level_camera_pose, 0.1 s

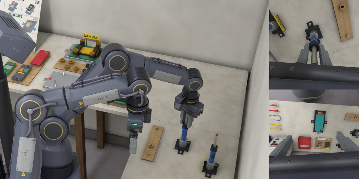R 42 1018 1019, 0 100 0, 12 0 99, 110. L 259 1244 1334, 0 100 0, -74 0 68, 24. Base. Camera 2181, 2 63 78, 100 -4 0
R511754505500600500512500599110 L565811583500600500426500568024 B500500500

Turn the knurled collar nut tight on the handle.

L565811583500600500466500594000
